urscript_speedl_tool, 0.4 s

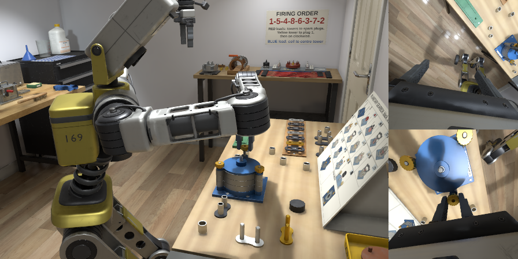R 150 428 992, 0 100 0, -91 0 42, 26. L -33 137 1342, 0 100 0, 24 0 -97, 110. Base. Camera 1366, -1 35 94, 100 3 0

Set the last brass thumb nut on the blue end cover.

speedl(in_tool([0.000, 0.001, 0.024, 0.00, 0.00, 0.00]), a=5) # right
rq_move(255) # right
speedl(in_tool([0.000, 0.000, 0.000, 0.00, 0.00, 0.00]), a=5) # left
rq_move(0) # left
set_base([0.000, 0.000, 0.000])
